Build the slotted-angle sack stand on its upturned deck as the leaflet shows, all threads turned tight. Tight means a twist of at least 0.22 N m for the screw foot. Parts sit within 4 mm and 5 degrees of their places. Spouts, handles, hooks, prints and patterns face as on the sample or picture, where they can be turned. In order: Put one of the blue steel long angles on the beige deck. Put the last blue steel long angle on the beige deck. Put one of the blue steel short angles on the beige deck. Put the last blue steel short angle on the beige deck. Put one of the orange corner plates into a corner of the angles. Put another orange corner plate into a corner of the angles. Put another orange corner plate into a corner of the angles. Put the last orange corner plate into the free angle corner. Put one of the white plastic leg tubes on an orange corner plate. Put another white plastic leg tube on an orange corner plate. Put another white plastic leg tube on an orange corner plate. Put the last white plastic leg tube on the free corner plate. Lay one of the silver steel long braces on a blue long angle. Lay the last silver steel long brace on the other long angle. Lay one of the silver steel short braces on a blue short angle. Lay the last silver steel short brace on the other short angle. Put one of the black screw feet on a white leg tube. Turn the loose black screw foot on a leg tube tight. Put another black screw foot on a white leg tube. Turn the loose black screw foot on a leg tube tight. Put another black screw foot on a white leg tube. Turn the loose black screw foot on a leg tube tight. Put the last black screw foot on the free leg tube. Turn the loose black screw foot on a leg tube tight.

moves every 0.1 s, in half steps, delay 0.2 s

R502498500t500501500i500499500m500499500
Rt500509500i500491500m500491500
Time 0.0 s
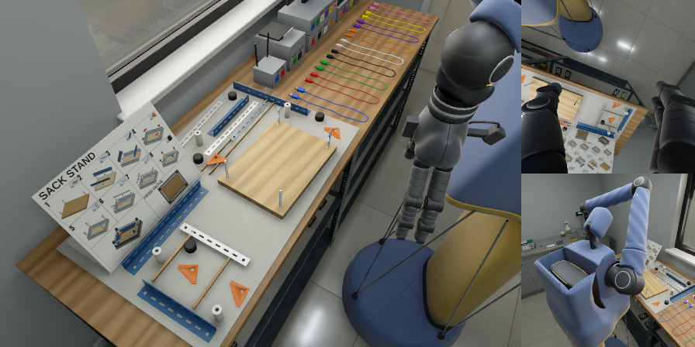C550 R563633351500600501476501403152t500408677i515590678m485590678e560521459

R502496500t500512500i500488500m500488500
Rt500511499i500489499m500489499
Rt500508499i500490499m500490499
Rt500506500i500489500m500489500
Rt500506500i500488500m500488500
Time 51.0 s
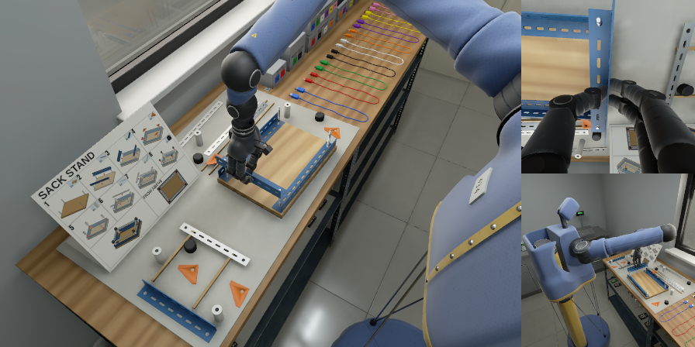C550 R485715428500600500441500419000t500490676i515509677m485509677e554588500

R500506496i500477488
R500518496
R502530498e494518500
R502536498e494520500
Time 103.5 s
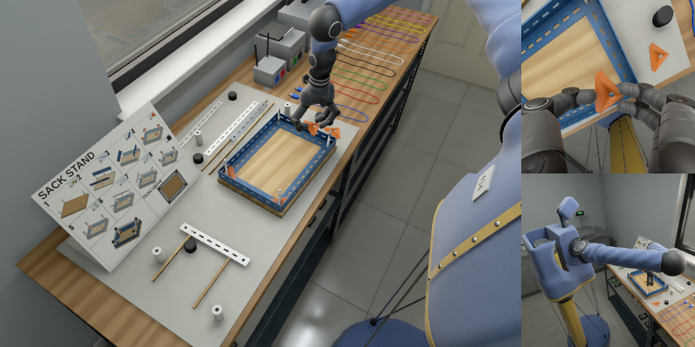C550 R542715478499600500595501532032t500471659i515525660m485526660e634595523

R528512500500512496500
R512516499500506498500
R504510498
hold
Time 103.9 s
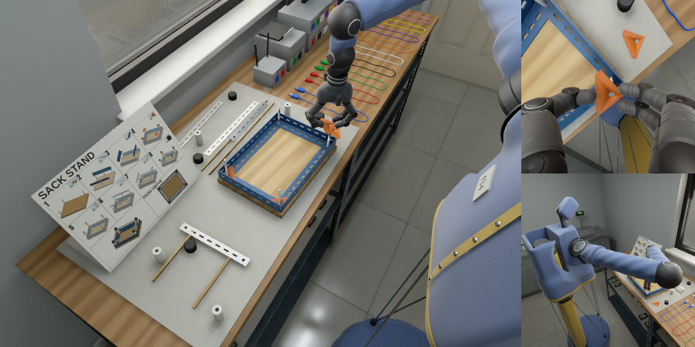C550 R553716479500600500599500515032t500471659i515525660m485526660e646600522

hold
hold
hold
hold
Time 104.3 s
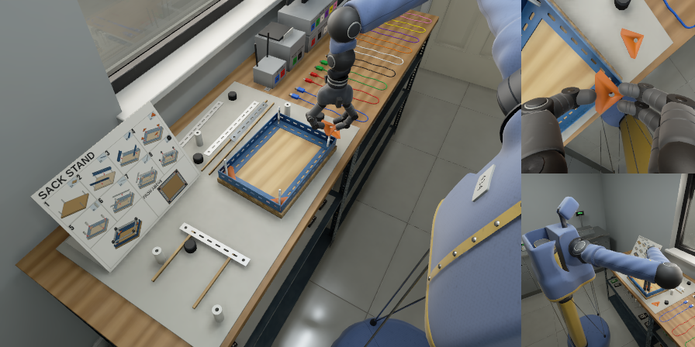C550 R554718479500600500599500514032t500471659i515525660m485526660e647601522

hold
R500500496
R498502496
R498504494
R498504496
R500504496
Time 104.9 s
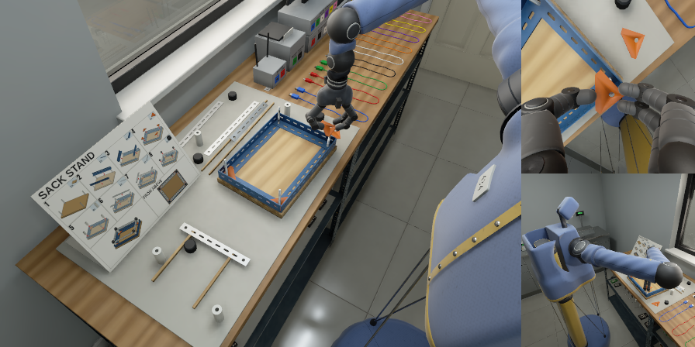C550 R553718479500600500599500514032t500471659i515525660m485526660e646601523

R502506498
R502506498
R500506498
R500504496e504510500
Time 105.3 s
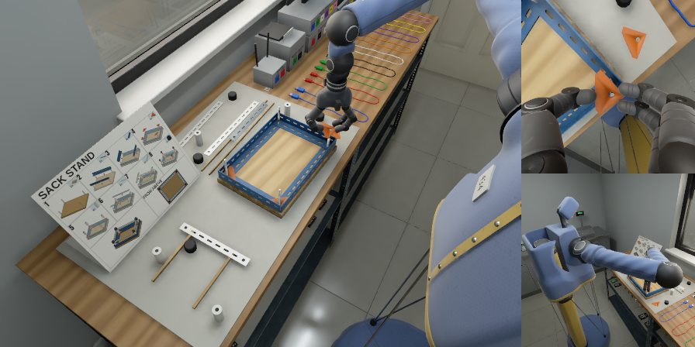C550 R553721479500600500599500514032t500471659i515525660m485526660e645601523

Re504510498
hold
hold
R502496498
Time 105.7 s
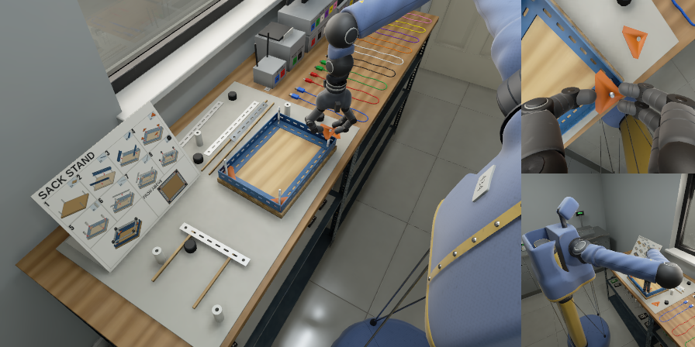C550 R553722479500600500599500514032t500471659i515525660m485526660e645602523

R502504498
R502514496
R502526496502498500500
R502534498
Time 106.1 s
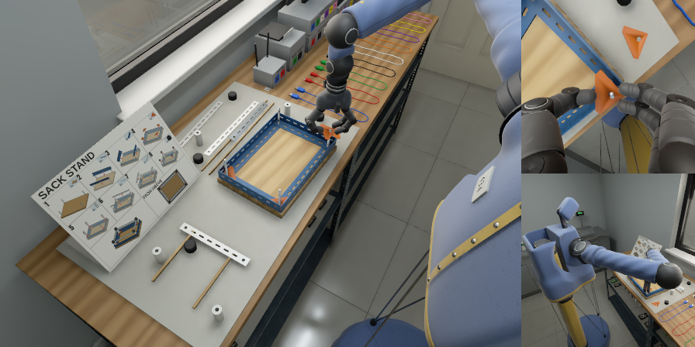C550 R553723479500600500599500514032t500471659i515525660m485526660e645602523

R500532498500498500500e498520502
R502524496e502524500
R502516496
R502506498
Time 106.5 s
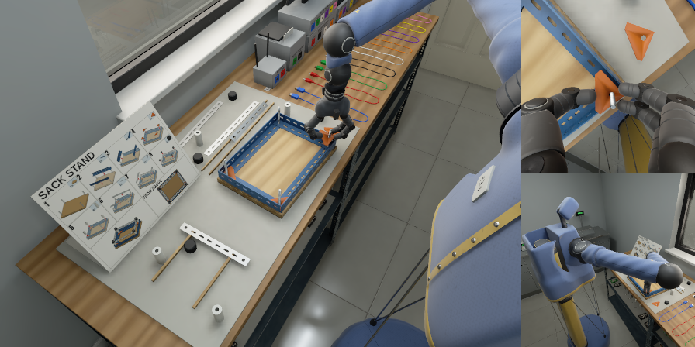C550 R553729479501600500599499515032t500471659i515525660m485526660e642604523

hold
hold
hold
hold
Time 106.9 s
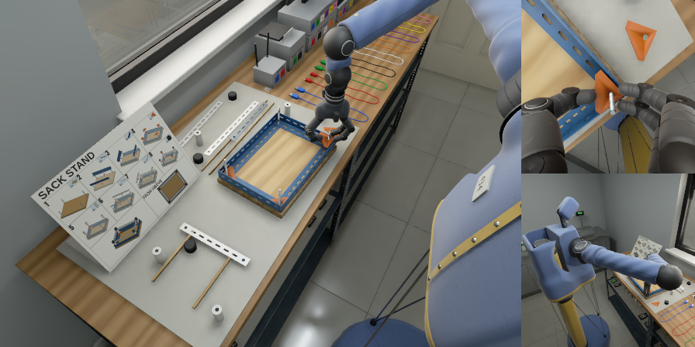C550 R553732479500600500599500515032t500471659i515525660m485526660e642606523

R504496498t500503499i500498500
Rt500501500i500499500m500499500
Rt500499500i500501500m500501500
Rt500498500i500503500m500503500
R502498496t500496500i500504500m500504500
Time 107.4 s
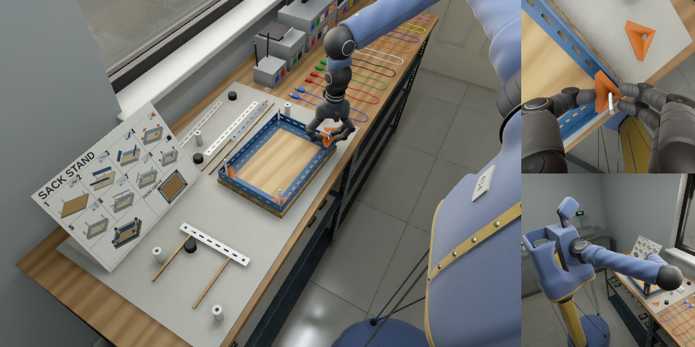C550 R554732479500600500599500515032t500470659i515524660m485526660e643606523

Ri500506500m500505500
hold
hold
hold
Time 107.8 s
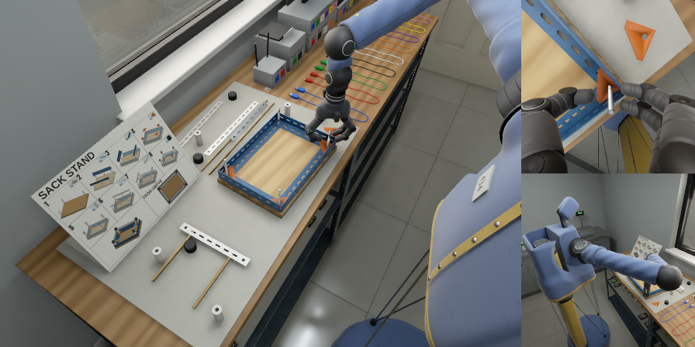C550 R554732479500600500599500515041t500467659i515529660m485530660e643606523

hold
Rt500501500
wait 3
R502484498t500495503i500508507m500508507
R504470500500502500500t500490512i500514517m500514517
R512460509500510496500t500486516m500511515
R521460519498518492500t500490513m500505509
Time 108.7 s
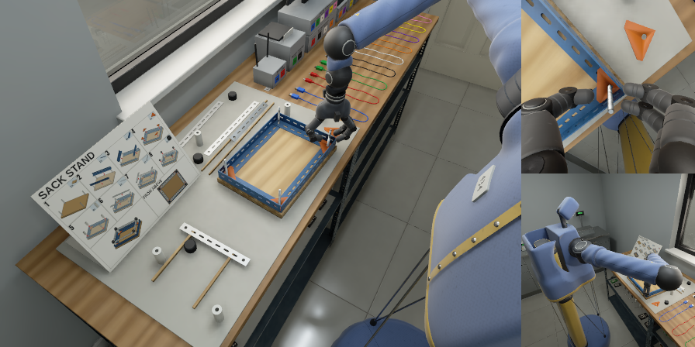C550 R554731479500600500599500515045t500466660i515533662m485533662e644606523

R536470534497532488500t500495506i500502503m500502503
R547480545499544486500t500498502
R547488547499544484500t500500499
R544496543501540484500
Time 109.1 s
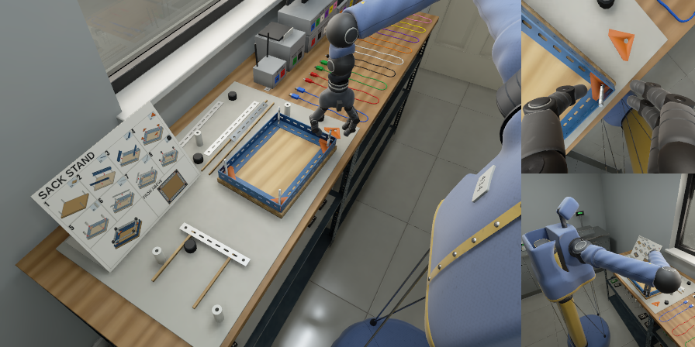C550 R557724482504600499600496505071t500453676i515546677m485545677e650606522

R532512530501528488500
R521526517500518492500
R512528509502510494500
R504522500
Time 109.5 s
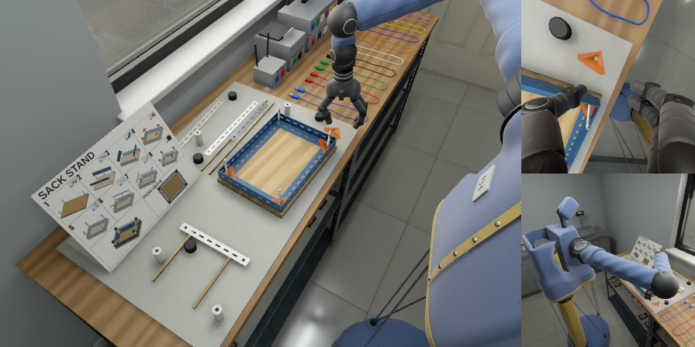C550 R568724493514599495595485473072t500452676i515547678m485547678e655608521

R502510498
hold
hold
hold
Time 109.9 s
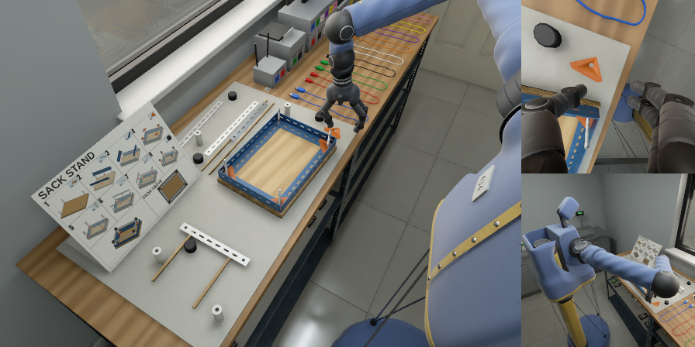C550 R569729495517598495593483468072t500452676i515547678m485547678e654609522

R500510498
R498524498e494498504
R500536498e490496503
R500542498
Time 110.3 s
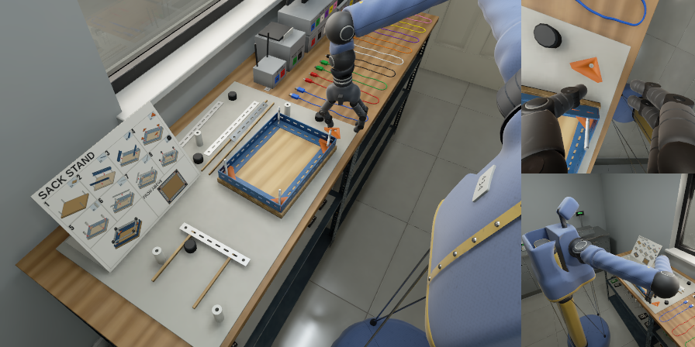C550 R569730495516599495593483468072t500452676i515547678m485547678e653609522

R500536498
R502522496500500502500
R502508496
hold
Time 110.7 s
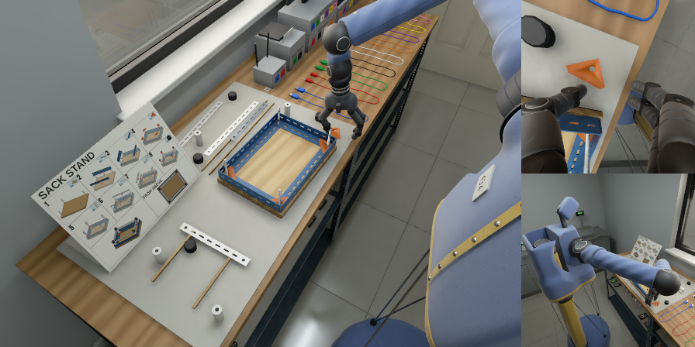C550 R569739495517598495593482468072t500452676i515547678m485547678e649608522

hold
R510496505
R519496513
R523498515
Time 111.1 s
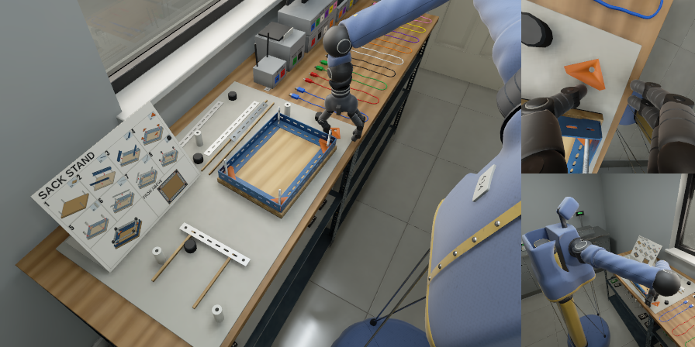C550 R569740495516599495593483468072t500452676i515547678m485547678e650609522

R519498513
R512496507
hold
hold
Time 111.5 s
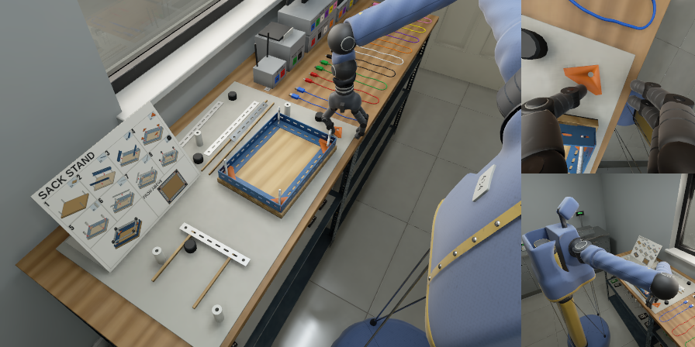C550 R573740498516599494593483469072t500452676i515547678m485547678e655610521

hold
R500488498502504500500t500504494i500495494m500496494
R500480498502510500500t500509489i500488482m500488482
R500478500504526500500t500510484
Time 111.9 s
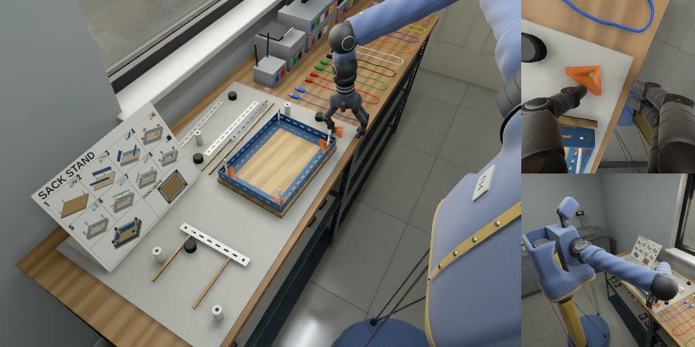C550 R573740498516599495593483469072t500452676i515547678m485547678e656610521

R498480502508542500500t500507495i500501501m500501501
R496482504510560501500t500498501i500500497m500500497
R496484506512576503500t500498500i500498496
R496486508512582503500t500500495
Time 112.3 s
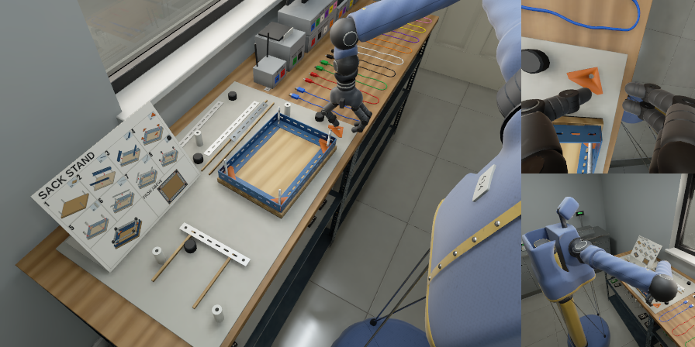C550 R573736499515599495586485451051t500463663i515536664m485536664e658610521

R496488508512584503500t500502497i500500501m500499500
R496488508512584503500t500504499i500498500m500498500
R496488508510584503500t500501499i500500499m500499500
R496488508508584504500t500501500i500498498m500498498
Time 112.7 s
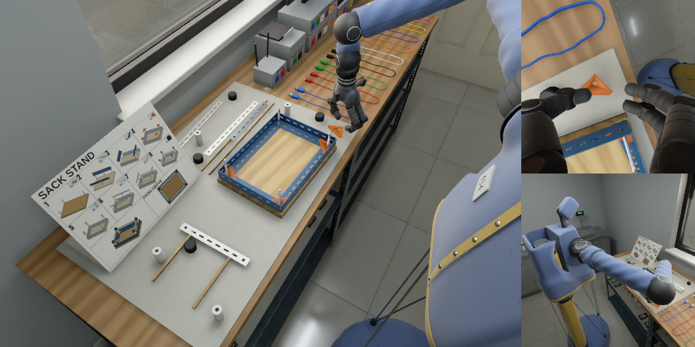C550 R572734501511599496550491414050t500462662i515534660m485535660e662611520

R494488508508584504500t500499499i500501499m500501499
R496488506508584504500t500500498i500501500
R496488506506582504500
R496490506504578506500
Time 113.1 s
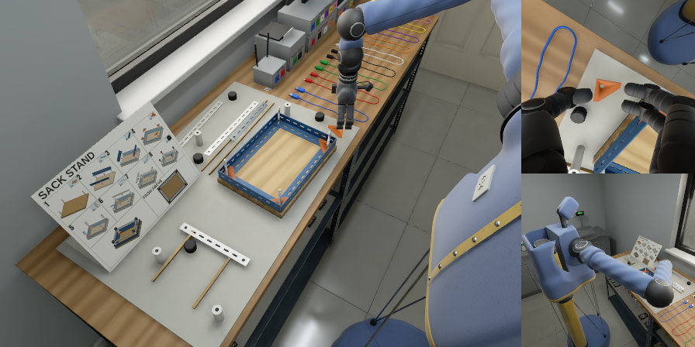C550 R570732503506600498480499402047t500464661i515533660m485533660e666612519

R496494506504570506500
R498500504504556504500
R498504502502542502500
R498508500500526502500
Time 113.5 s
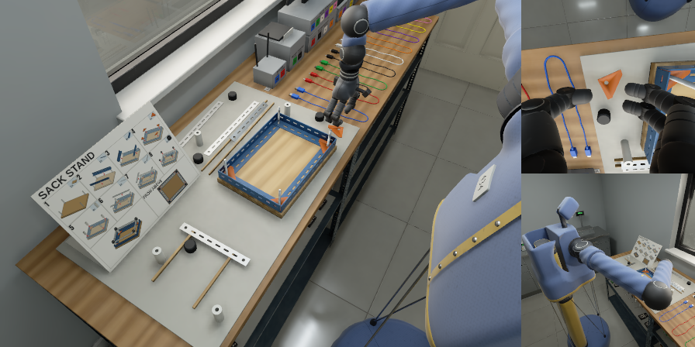C550 R569730505501600499429500430048t500464659i515534660m485534660e670613518

R498510500500510502500
R502506498502502500500
hold
R500496496500500500500
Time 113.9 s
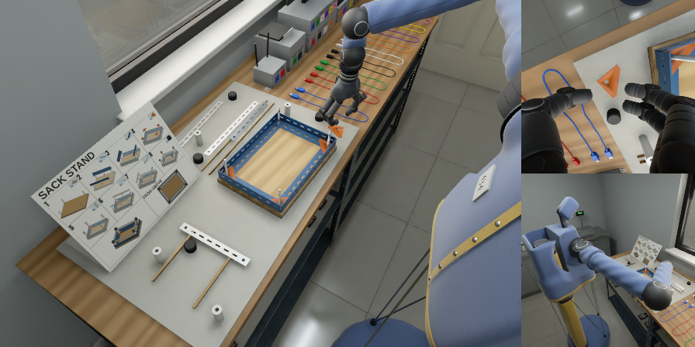C550 R568733506500600500415500447048t500464659i515534660m485534660e670613518

hold
R500498498
R502506498
R504516496500502500500
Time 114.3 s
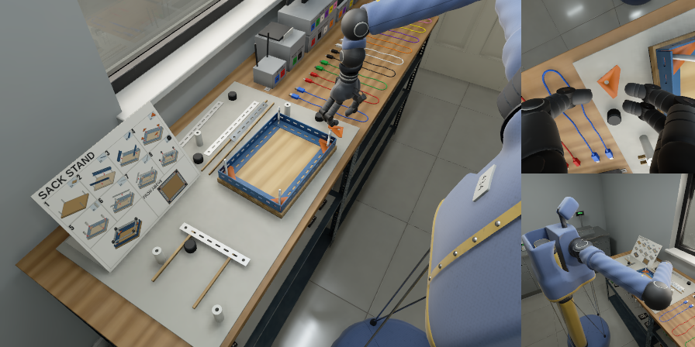C550 R568733506500600500415500447048t500464659i515534660m485534660e669613518

R504530496
R502542496
R502542496
R500534498
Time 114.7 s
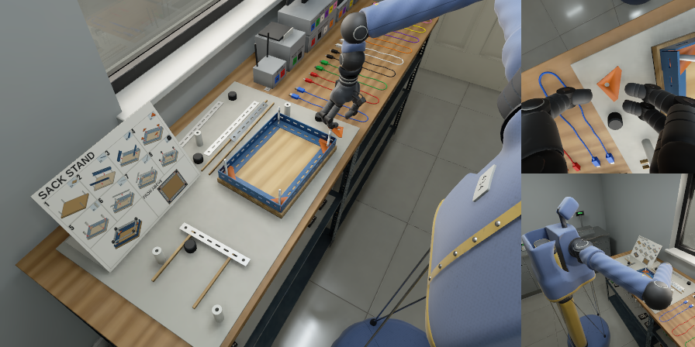C550 R569737506500600500415500448048t500464659i515534660m485534660e668613518

R502524498
R502514496
R502506496
hold
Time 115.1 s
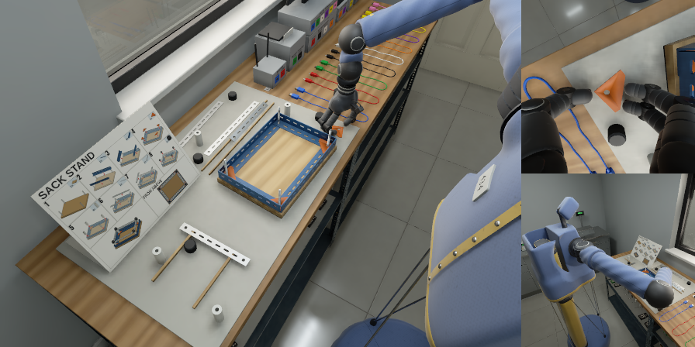C550 R569746506500600500415500448048t500464659i515534660m485534660e665614519

hold
Rt500504500i500495500m500495500
hold
hold
